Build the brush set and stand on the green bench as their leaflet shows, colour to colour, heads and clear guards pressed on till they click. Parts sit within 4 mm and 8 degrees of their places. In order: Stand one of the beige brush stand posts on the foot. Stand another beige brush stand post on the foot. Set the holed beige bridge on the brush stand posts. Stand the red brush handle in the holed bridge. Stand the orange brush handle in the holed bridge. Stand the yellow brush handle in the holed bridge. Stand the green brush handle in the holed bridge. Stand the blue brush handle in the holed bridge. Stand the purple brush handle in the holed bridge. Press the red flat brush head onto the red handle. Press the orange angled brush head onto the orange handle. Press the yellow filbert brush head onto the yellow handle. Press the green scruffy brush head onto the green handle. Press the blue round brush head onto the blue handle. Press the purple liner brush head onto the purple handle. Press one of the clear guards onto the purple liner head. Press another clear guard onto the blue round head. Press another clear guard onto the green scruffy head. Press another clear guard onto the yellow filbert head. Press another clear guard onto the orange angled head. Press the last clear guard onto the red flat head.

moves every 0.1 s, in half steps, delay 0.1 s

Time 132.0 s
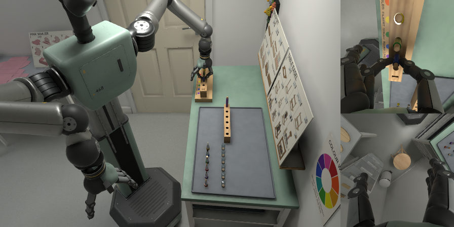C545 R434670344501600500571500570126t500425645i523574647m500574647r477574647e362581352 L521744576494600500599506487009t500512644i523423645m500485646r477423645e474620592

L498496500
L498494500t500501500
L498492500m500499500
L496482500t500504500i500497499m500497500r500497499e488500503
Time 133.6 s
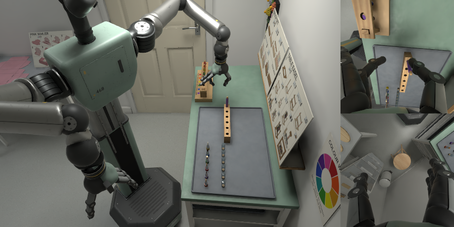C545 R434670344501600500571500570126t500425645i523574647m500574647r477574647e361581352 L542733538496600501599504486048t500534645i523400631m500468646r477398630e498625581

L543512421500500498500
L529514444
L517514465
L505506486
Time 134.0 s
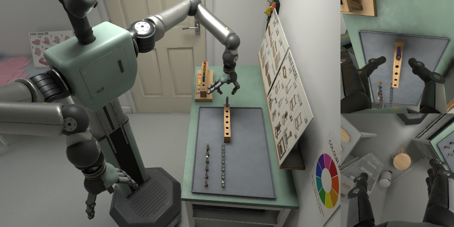C545 R434671343500600500571500570126t500425645i523574647m500574647r477574647e361581352 L550737525496600501599504486048t500534645i523400631m500468646r477398630e509628573

hold
hold
L496498500
L498500498t500498500i500498498m500501500
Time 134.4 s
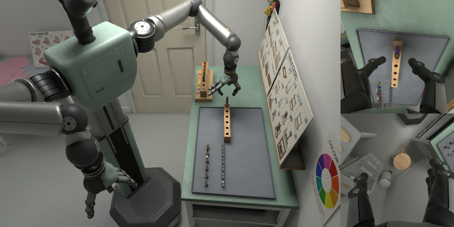C545 R434670344501600499571500570126t500425645i523574647m500574647r477574647e361581352 L550737525497600501599503486048t500534645i523400631m500468646r477398630e509628572

L498508498t500495500m500504500
L496518500
L494530499t500495500m500504500
L494538499t500495500m500504500
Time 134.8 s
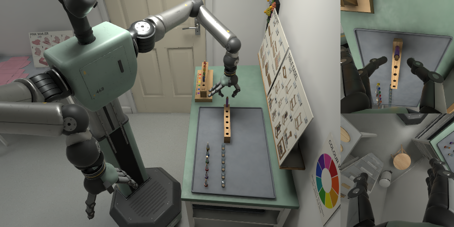C545 R434670344500600500571500570126t500425645i523574647m500574647r477574647e361581352 L550741524497600501599503486040t500529645i523400632m500472646r477398630e511629571

L496532500t500495500m500504500
L496522500t500495500m500504500
L496510500t500495500m500504500
Lt500495500m500504500
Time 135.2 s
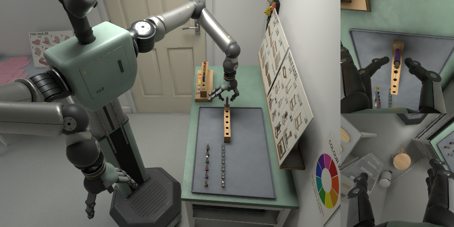C545 R434670344500600500571500570126t500425645i523574647m500574647r477574647e361581352 L549747524497600501599503486030t500524645i523400632m500476646r477398630e513630569

Lt500495500m500504500
Lt500495500m500504500
Lt500495500m500504500
Lt500495500m500504500
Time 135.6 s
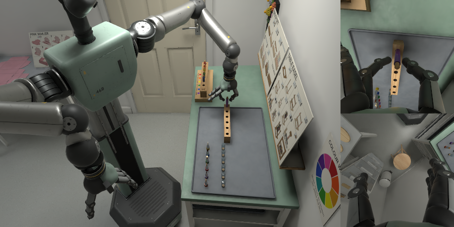C545 R434670344501600500571500570126t500425645i523574647m500574647r477574647e361581352 L549747524497600501599503486020t500518645i523400632m500481646r477398630e512630569

Lt500495500m500504500
L498498500t500495500m500504500
Lt500495500m500504500
Lt500499500m500499500
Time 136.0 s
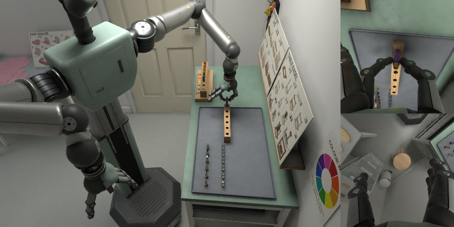C545 R434670344501600500571500570126t500425645i523574647m500574647r477574647e361581352 L549747524497600501599503486011t500514645i523400632m500484647r477398630e513630569

Lt500497499i500498498m500506498
Lt500493497i500501501m500512495r500503503
Lt500491495i500504503m500516493r500507506
Li500506505m500515494r500508506
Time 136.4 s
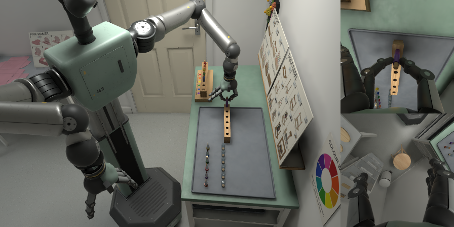C545 R434670344500600500571500570126t500425645i523574647m500574647r477574647e361581352 L549747524497600501599503486009t500513645i523403634m500486646r477400632e513630569

L498496500t500490496i500506505m500515494r500507506
L498480500i500507505r500506505
L496460500i500505503r500507504
L494434501r500504503
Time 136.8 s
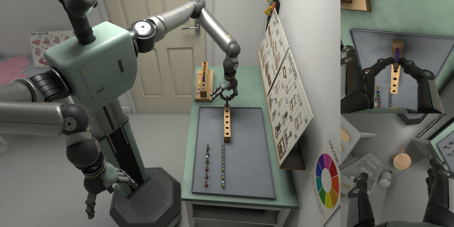C545 R434670344500600500571500570126t500425645i523574647m500574647r477574647e361581352 L549743524497600501599503486009t500512644i523412641m500486646r477410639e511629570

L494418505
Re504500498 L482432521e468490527
L469462537e461494531
L453494560e446488539
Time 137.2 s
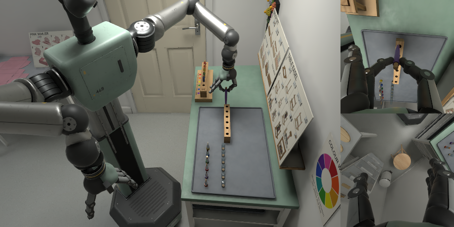C545 R434670344500600500571500570126t500425645i523574647m500574647r477574647e361581352 L546729529497600501599503486009t500512644i523416643m500486646r477411640e503627577

L439510579e432484544
L434504587
L435484583
L439454575
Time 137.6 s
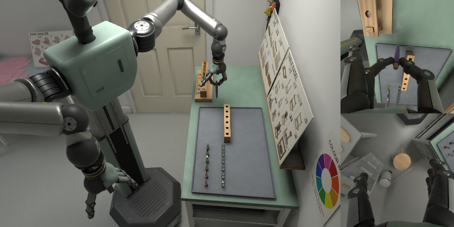C545 R434670344500600500571500570126t500425645i523574647m500574647r477574647e361581352 L533730547497600501599503486009t500512644i523416643m500486646r477411640e486621587

L448434562e409474530
L450448564e412480524
L448474566
L459500553
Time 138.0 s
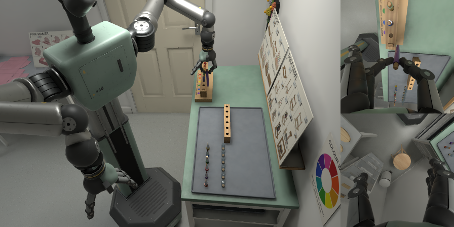C545 R434670344501600500571500570126t500425645i523574647m500574647r477574647e362581352 L522719561497600500599503486009t500512644i523416643m500486646r477411640e466616593

L473514534
L488510517
L495504506
hold
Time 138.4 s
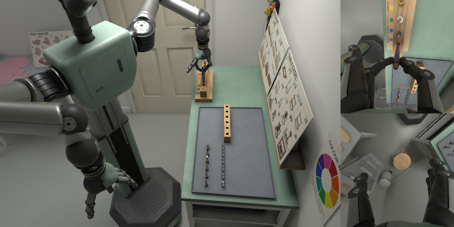C545 R434670344500600500571500570126t500425645i523574647m500574647r477574647e362581352 L519722566497600500599503486009t500512644i523416643m500486646r477411640e463615593

hold
L498502500500498502500
L502508500500498504500
L502514500500500504500
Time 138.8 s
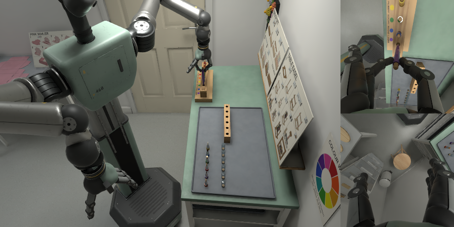C545 R434670344501600500571500570126t500425645i523574647m500574647r477574647e362581352 L519723566495600500599505487009t500512644i523416643m500486646r477411640e465615593

L500520500
L498528500e510516501
L498536500
L496542500
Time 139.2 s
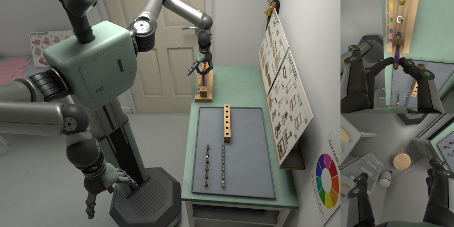C545 R434670344501600500571500570126t500425645i523574647m500574647r477574647e362581352 L520729566494600500599506486009t500512644i523416643m500486646r477411640e468618593

L496546500
L498544500
L498538500
L496530500e510514499
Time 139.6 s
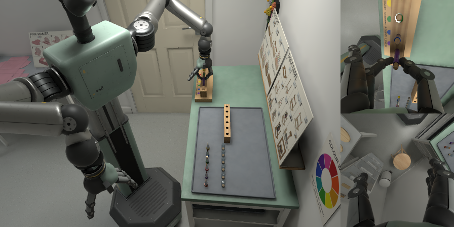C545 R434670344501600500571500570126t500425645i523574647m500574647r477574647e362581352 L520739566494600500599506487009t500512644i523416643m500486646r477411640e472621592

L496524502e508514499
L496520502e508510499
L496516500e508508499
hold
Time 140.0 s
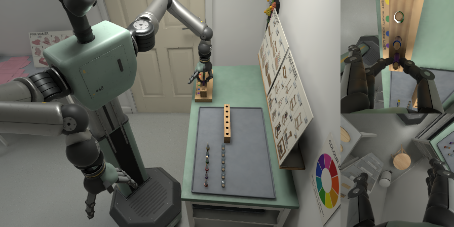C545 R434670344501600500571500570126t500425645i523574647m500574647r477574647e362581351 L520744566494600500599506486009t500512644i523416643m500486646r477411640e474623592

hold
hold
hold
Lt500493497i500496498m500511496
Lt500498499i500499499m500504499
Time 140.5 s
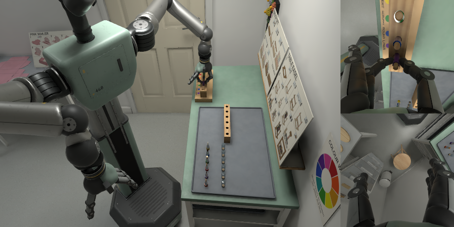C545 R434670344501600500571500570126t500425645i523574647m500574647r477574647e362581351 L520744566494600500599506486009t500512644i523415643m500486646r477411640e474624592

L498498500t500501500i500501500m500499500
hold
L496496500t500501500i500503502
L496492502t500501500i500501501m500499500
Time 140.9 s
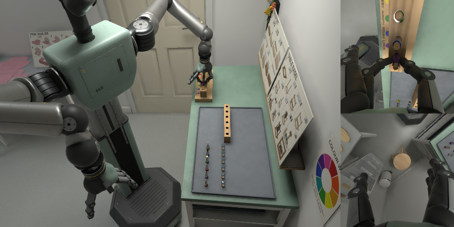C545 R434670344500600500571500570126t500425645i523574647m500574647r477574647e362581351 L520744566494600500599506486012t500514645i523417643m500484646r477411640e474623592

L498480502t500505500i500499500m500497500r500498498
L498462498t500510500i500490494m500492500r500494496
L495446488t500512500i500487491m500490500r500495496e480484504
L494440471t500513500i500491494m500488500r500489491e484486503
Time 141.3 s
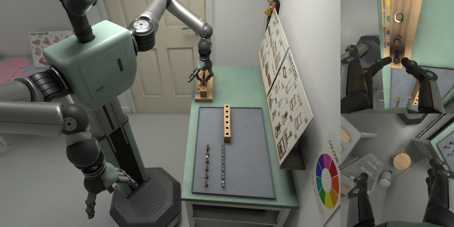C545 R434670344500600500571500570126t500425645i523574647m500574647r477574647e362581351 L520737565495600500599505487027t500522645i523410639m500477646r477409639e471621592

L493464443t500512500i500489492m500489500e510498497
L492492413m500493500r500492494e541514490
L493510395i500493494m500498500r500495496e566522482
L493516391i500496496r500496497e578520475
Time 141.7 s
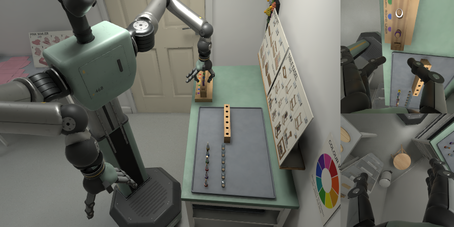C545 R434670344501600500571500570126t500425645i523574647m500574647r477574647e362581351 L518733548494600501599506486047t500533645i523401633m500468646r477403634e477622591

L493516391i500496496r500495496e587524465
L489516391500500502500r500495496e592528458
L489514391
L489514391
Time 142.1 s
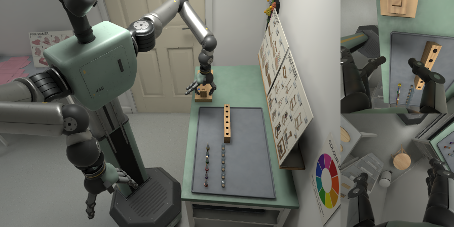C545 R434670344500600500571500570126t500425645i523574647m500574647r477574647e361581352 L517737524493600501599507487048t500533645i523401633m500468646r477398630e497627581

L490516389
L489516391
L491516391
L491516391
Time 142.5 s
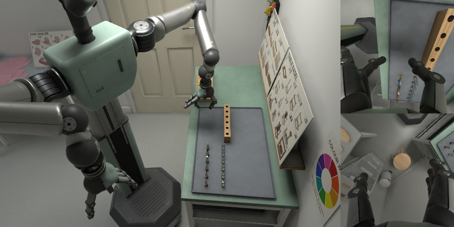C545 R434670344500600499571500570126t500425645i523574647m500574647r477574647e361581352 L515741499493600501599507487048t500533645i523401633m500468646r477397629e518633563

L491514391e574518388
L489514391
L492514389500502500500
L489516393
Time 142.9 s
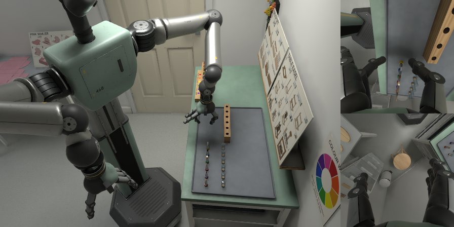C545 R434670344500600499571500570126t500425645i523574647m500574647r477574647e361581352 L513745475493600502599507486048t500533645i523401633m500468646r477397629e532637537

L491516393
L491516395
L491514393
L491514393e502518388
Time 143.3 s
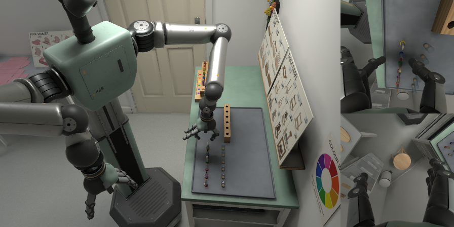C545 R434670343501600500571500570126t500425645i523574647m500574647r477574647e361581352 L512749451493600502599507486048t500533645i523401633m500468646r477397629e536642512

L491516395498500502500e495514393
L492518405
L494520429
L496520459
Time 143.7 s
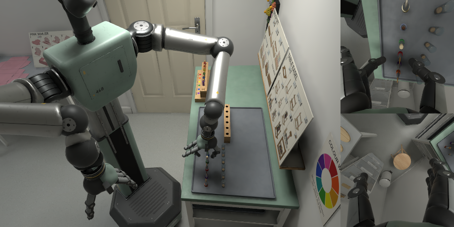C545 R434671343501600500571500570126t500425645i523574647m500574647r477574647e361581352 L510753430492600502599508486048t500533645i523401633m500468646r477397629e534646492

L497510484
L498502498
hold
hold
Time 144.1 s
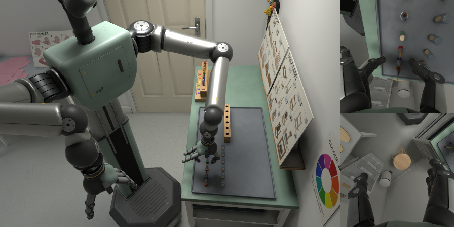C545 R434670343501600500571500570126t500425645i523574647m500574647r477574647e361581352 L510755428492600501599508486048t500533645i523401633m500468646r477397629e533647489

L500498502
hold
L500498502
L502498504
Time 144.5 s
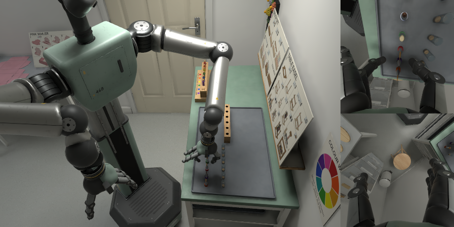C545 R434670343501600500571500570126t500425645i523574647m500574647r477574647e361581352 L510755428492600501599508486048t500533645i523401633m500468646r477397629e534647489

hold
hold
hold
L502512500
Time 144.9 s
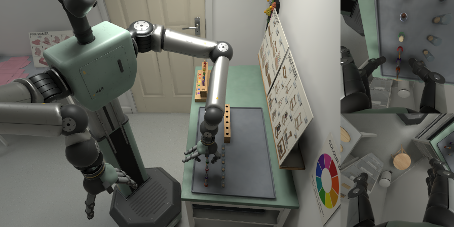C545 R434670343501600500571500570126t500425645i523574647m500574647r477574647e361581352 L510755428492600501599508486048t500533645i523401633m500468646r477397629e534647490

L506528501
L506544503
L502552502
L500546502
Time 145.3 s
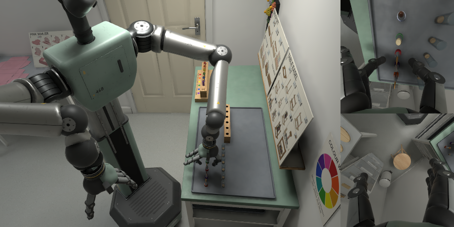C545 R434670343501600500571500570126t500425645i523574647m500574647r477574647e361581352 L511764428492600501599508486048t500533645i523401633m500468646r477397629e532652488

L500534502
L498518502
hold
hold
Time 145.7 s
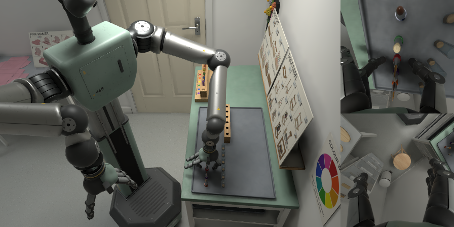C545 R434670343501600500571500570126t500425645i523574647m500574647r477574647e361581352 L511769428492600501599508486048t500533645i523401633m500468646r477397629e531655487

hold
Lt500499500m500501500
Lt500495500m500504500
hold
Lt500495500m500504500
Lt500495500m500504500
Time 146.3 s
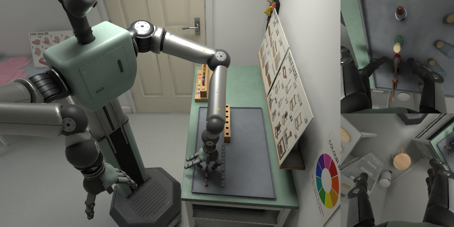C545 R434670343501600500571500570126t500425645i523574647m500574647r477574647e361581352 L511769428492600501599508486040t500529645i523401633m500472646r477397629e531655487

Lt500495500m500504500
Lt500495500m500504500
Lt500495500m500504500
Lt500495500m500504500
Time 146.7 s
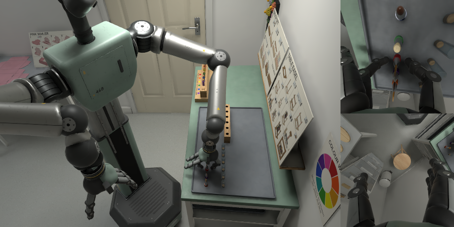C545 R434670343501600500571500570126t500425645i523574647m500574647r477574647e361581352 L511769428492600501599508486030t500524645i523401633m500476646r477397629e531655487

Lt500495500m500504500
Lt500495500m500504500
Lt500495500m500504500
Lt500495500m500504500
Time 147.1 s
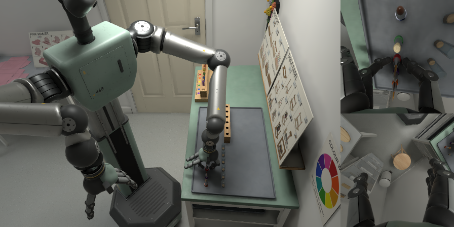C545 R434670343501600500571500570126t500425645i523574647m500574647r477574647e361581352 L511769428492600501599508486020t500518645i523401633m500481646r477397629e531655487

Lt500495500m500504500
Lt500495500m500504500
Lt500495500m500504500
Lt500501500m500499500
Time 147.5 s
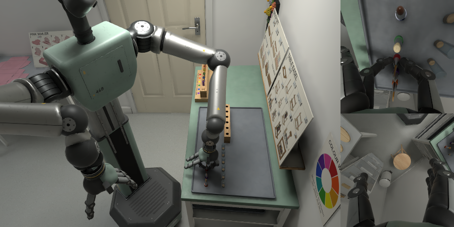C545 R434670343501600500571500570126t500425645i523574647m500574647r477574647e361581352 L511769428492600501599508486011t500514645i523401633m500485646r477397629e531655487

Lt500493497i500498498m500511496r500502502
Lt500485493i500501500m500523489r500505504
Lt500479489i500504503m500530483r500506505
Li500505504m500529484r500506505
Lt500480490i500503502r500506505
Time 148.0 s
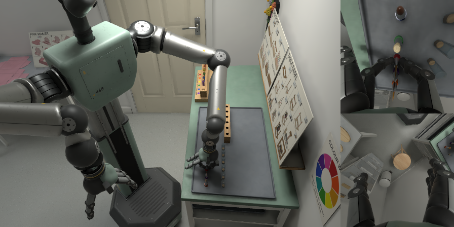C545 R434670343501600500571500570126t500425645i523574647m500574647r477574647e361581352 L511769428492600501599508486007t500512644i523407637m500487645r477402633e531655487

Li500502501r500506505
Li500502501r500507505
Li500504503
L500496502i500506503
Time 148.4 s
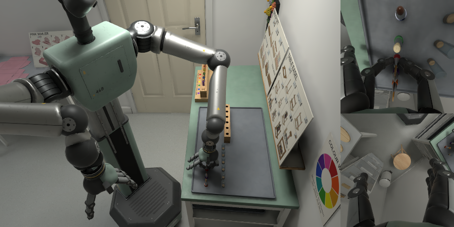C545 R434670343501600500571500570126t500425645i523574647m500574647r477574647e361581352 L511769428492600501599508486007t500512644i523410639m500487645r477410639e531655487

L500482502i500504502r500502501
L500464504
L499438512i500504502r500503501
L500418526r500504502e519450532
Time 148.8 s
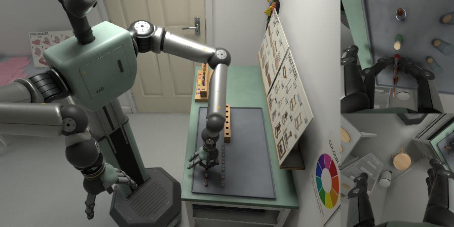C545 R434670343501600500571500570126t500425645i523574647m500574647r477574647e361581352 L511763429492600501599508486007t500512644i523415642m500487645r477413641e533651490

L503420552i500504502r500505502
L503438579i500503501r500505503
L506458597r500505502
L507474603i500503501r500504502
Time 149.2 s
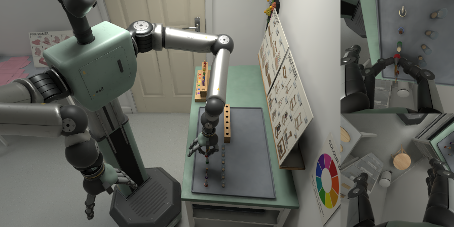C545 R433671343501600500571500570126t500425645i523574647m500574647r477574647e361581352 L512748441493600501599507486007t500512644i523420644m500487645r477418643e537642507

L505482605
L507484607
L507484605
L505482605
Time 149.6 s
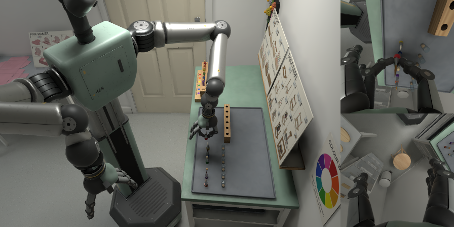C545 R434670344501600500571500570126t500425645i523574647m500574647r477574647e361581352 L514744465492600501599508486007t500512644i523422645m500487645r477421645e534638531

L505482603
L505482605
L505482605
L505484605
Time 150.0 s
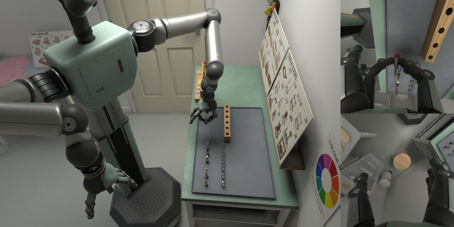C545 R434670344501600500571500570126t500425645i523574647m500574647r477574647e361581352 L516740488492600501599508486007t500512644i523422645m500487645r477422645e523634555

L505484603
L505482605
L505482605e417484577
Re504502498 L503482605e414490571
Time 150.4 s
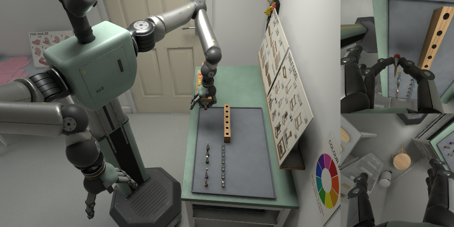C545 R434670344501600500571500570126t500425645i523574647m500574647r477574647e361581352 L518736510492600501599508486007t500512644i523422645m500487645r477422645e506629575

L503482603e412490561
L505482603e413486553
L505482605
L505482603
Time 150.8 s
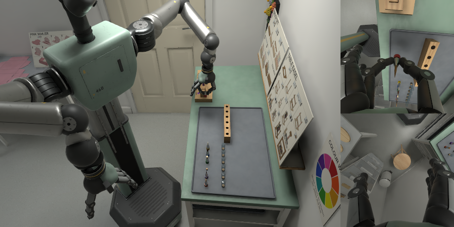C545 R434670344501600500571500570126t500425645i523574647m500574647r477574647e361581351 L520733533492600500599508486007t500512644i523422645m500487645r477422645e486626587

L505482605502498498500
L503482603e438488519
L505484603
L505486603
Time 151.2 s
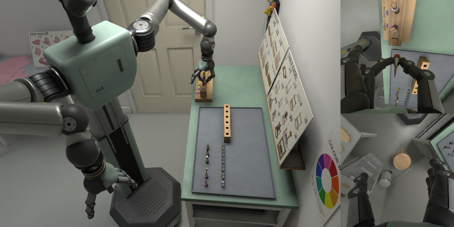C545 R434670344501600500571500570126t500425645i523574647m500574647r477574647e362581351 L521729556492600501599508486007t500512644i523422645m500487645r477422645e472622592

L505490603
L505492605e476490504
L503494605e482496502
L503498603e490494501
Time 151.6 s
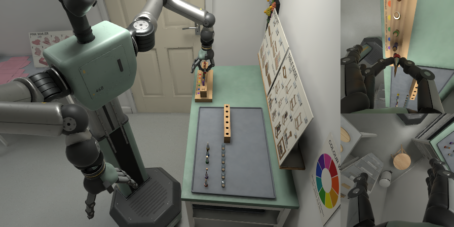C545 R434670344501600500571500570126t500425645i523574647m500574647r477574647e362581351 L523727579492600501599508487007t500512644i523422645m500487645r477422645e466620593

L503498605e504496498
L505496605e512494497
L503500601e520498496
L504504593e522504496
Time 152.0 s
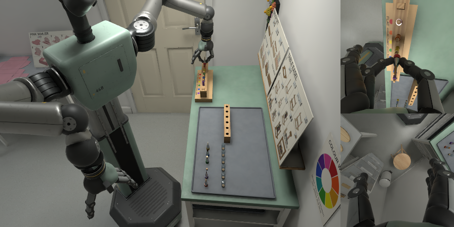C545 R434670344501600500571500570126t500425645i523574647m500574647r477574647e362582351 L525728603492600500599508487007t500512644i523422645m500487645r477422645e468619593

L502508570
L499512540
L498508518
hold
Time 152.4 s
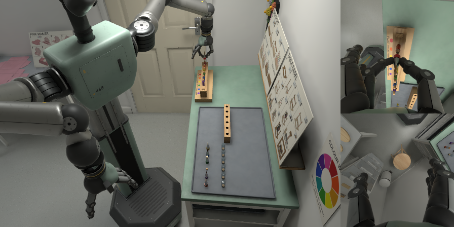C545 R434670344500600500571500570126t500425645i523574647m500574647r477574647e362581351 L526730616492600500599508487007t500512644i523422645m500487645r477422645e472620592

hold
hold
hold
hold
